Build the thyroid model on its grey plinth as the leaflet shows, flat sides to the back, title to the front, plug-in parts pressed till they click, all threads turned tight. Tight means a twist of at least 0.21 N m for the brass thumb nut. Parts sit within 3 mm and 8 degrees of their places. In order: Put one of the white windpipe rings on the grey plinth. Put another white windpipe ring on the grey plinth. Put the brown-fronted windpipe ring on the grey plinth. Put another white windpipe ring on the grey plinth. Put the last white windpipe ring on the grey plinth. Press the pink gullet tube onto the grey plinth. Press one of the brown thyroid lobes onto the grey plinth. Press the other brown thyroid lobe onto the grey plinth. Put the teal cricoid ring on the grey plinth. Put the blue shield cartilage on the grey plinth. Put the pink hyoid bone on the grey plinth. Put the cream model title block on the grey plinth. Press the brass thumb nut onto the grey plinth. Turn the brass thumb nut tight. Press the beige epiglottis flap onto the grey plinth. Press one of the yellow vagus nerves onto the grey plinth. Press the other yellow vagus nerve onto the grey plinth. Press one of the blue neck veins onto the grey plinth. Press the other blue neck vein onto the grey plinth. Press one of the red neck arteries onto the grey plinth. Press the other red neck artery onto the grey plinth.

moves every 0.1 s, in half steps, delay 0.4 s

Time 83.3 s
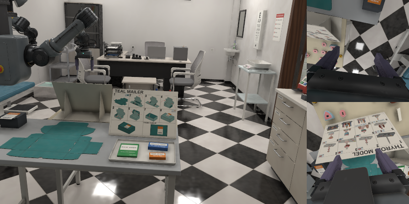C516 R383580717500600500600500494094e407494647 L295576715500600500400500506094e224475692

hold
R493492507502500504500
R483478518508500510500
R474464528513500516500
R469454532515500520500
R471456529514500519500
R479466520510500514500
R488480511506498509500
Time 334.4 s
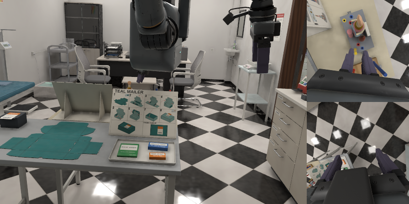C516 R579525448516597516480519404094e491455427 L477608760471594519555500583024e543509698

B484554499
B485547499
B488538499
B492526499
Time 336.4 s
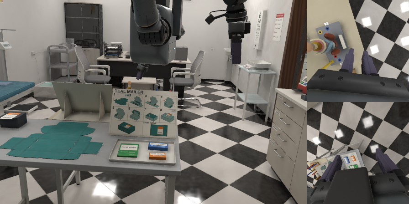C516 R575525492516597516479519404094e487455471 L474611798470594516549501587024e543508742

L486538452501442527500
L486538454503446528500
L489540460502456525500
L492540470502466521500
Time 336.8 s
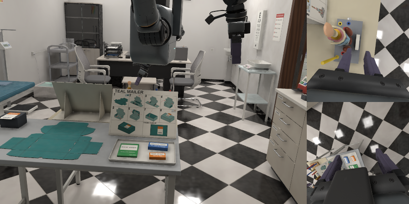C516 R575525492516597516479519404094e487455471 L470620785456590495507508599042e542511742

L495536482502480514500
L499530493501490507500
L500518500
hold
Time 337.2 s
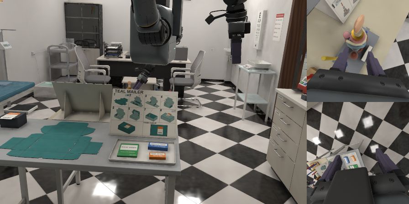C516 R575525492516597516479519404094e487455471 L467627776446581478468505595049e538519742

hold
hold
hold
hold
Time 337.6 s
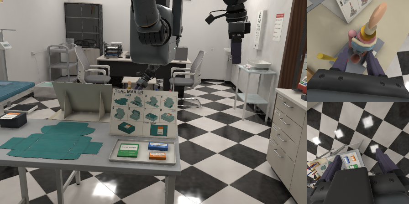C516 R575525492516597516479519404094e487455471 L466635773443577471455500589049e534525741

L501500498
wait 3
L500516500
L500532500
L499542497
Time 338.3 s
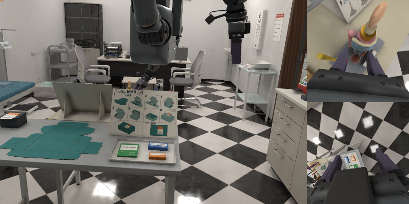C516 R575525492516597516479519404094e487455471 L466635772443577471455500589049e535525741

L500544500
L500546500
L500544500
L500534500
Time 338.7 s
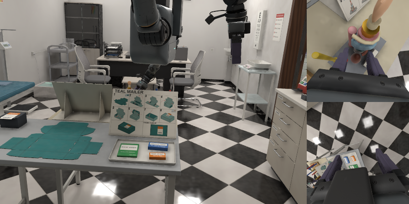C516 R575525492516597516479519404094e487455471 L466638772443577471455500589049e533528740

L500524500
hold
hold
hold
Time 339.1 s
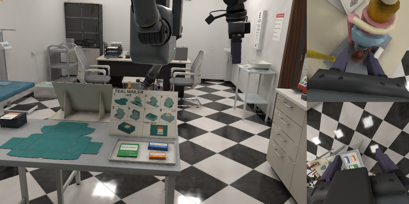C516 R575525492516597516479519404094e487455471 L466649772443577471455500589049e528538737

L500500500500500500460
L500502500500500500460
L500502500500500500460
L500500500
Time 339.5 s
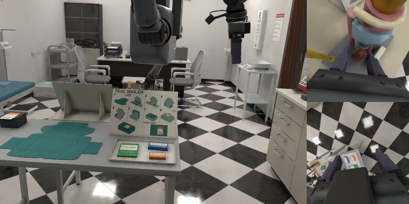C516 R575525492516597516479519404094e487455471 L466651772443577471455500589049e526541735

L500500500500500500463
hold
L500498500
L500496500
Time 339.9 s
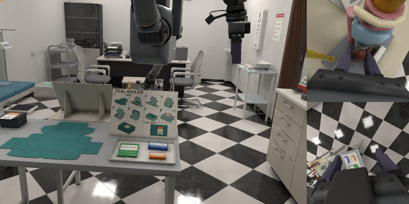C516 R575525492516597516479519404094e487455471 L466651772443577471455500589036e526542735

L500494500
hold
hold
L500494500499500502513
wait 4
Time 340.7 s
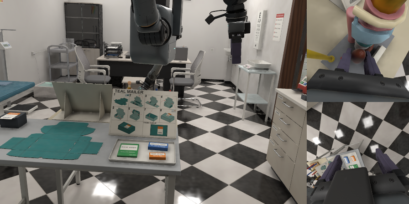C516 R575525492516597516479519404094e487455471 L466651772443577471455500589036e526541735

hold
L505490504
L514472508
L527450512501502498500
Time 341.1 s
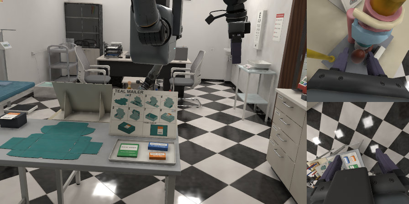C516 R575525492516597516479519404094e487455471 L466651772442576471455500589049e527541735

L543430513501506494500
L558420502500512489500
L572420482499516487500
L582430460500518485492
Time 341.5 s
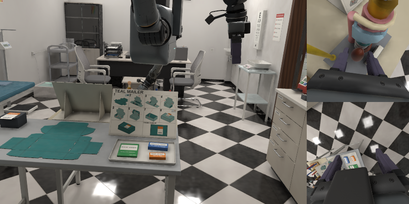C516 R575525492516597516479519404094e487455471 L469646773442577471455500590049e529538737

L583436447501522483500
L584444439501524483481e543384482
L584450435503524484500
L583454432503524484477
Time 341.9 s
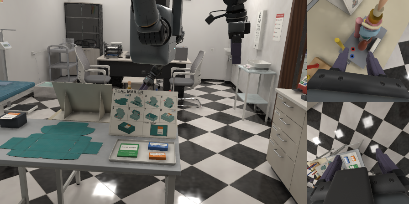C516 R575525492516597516479519404094e487455471 L483629772447582478465503594049e542515741

L584456430503524484500
L583470432502522486500
L582492434503520488500
L562518449503516493500
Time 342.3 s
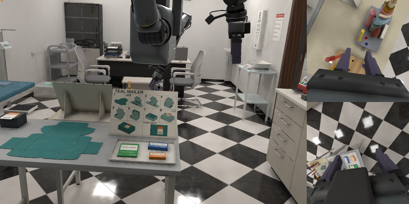C516 R575525492516597516479519404094e487455471 L501617758455589490484503599032e553489738

L531548475502512495500
L509558491502508496500
L501544498
L502526501
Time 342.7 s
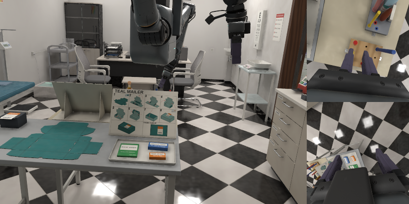C516 R575525492516597516479519404094e487455471 L519613743463593499501501600026e557474731

hold
hold
hold
L498514499499500497500
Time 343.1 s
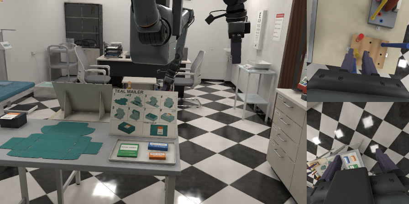C516 R575525492516597516479519404094e487455471 L522623741465594502506500600026e556482735

L498530499
L499538497
L501540498
L502532501
